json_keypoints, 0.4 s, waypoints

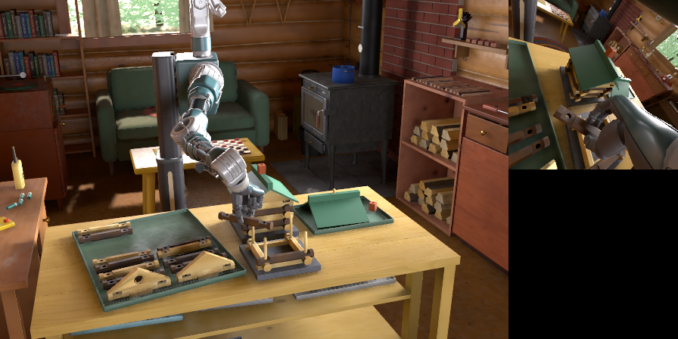R 130 -706 139, -2 0 -100, 57 82 -1, 17, tips 14 30 124, 24 62 125, 6 62 125, -10 42 56, -22 42 51. Base. Camera 9 -2161 810, 10 94 -34, 99 -11 -2
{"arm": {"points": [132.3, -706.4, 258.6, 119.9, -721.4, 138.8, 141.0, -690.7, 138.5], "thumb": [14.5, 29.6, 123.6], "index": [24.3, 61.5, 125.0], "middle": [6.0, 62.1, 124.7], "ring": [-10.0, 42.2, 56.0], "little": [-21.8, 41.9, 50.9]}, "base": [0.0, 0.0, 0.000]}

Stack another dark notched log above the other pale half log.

{"arm": {"points": [165.8, -692.3, 266.6, 160.7, -702.9, 146.6, 167.4, -681.5, 146.5], "thumb": [16.7, 44.3, 119.3], "index": [23.0, 54.4, 122.7], "middle": [6.3, 56.9, 122.8], "ring": [-10.1, 42.4, 55.8], "little": [-21.3, 41.5, 51.3]}, "base": [0.3, 0.2, -0.001]}
